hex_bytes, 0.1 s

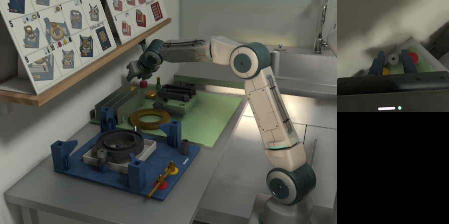R -140 562 1483, -43 65 63, 83 0 57, 35. Base. Camera 623, 0 43 90, 100 1 0

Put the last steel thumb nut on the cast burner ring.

800800800800800800AF3800800800
